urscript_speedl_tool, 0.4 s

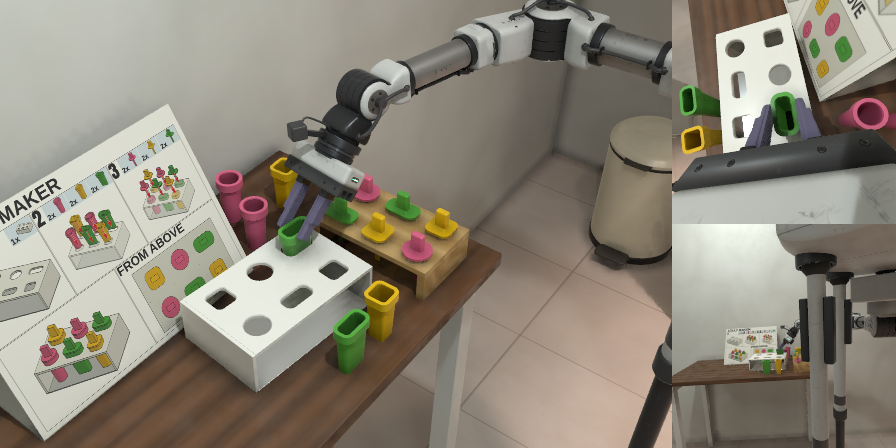R -68 877 1028, -47 74 -48, -72 -1 69, 32. Base. Camera 998, 0 65 76, 100 1 0

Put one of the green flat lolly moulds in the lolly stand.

speedl(in_tool([-0.035, 0.000, 0.040, 0.00, 0.00, 0.00]), a=5)
rq_move(211)
set_base([0.000, 0.000, 0.000])
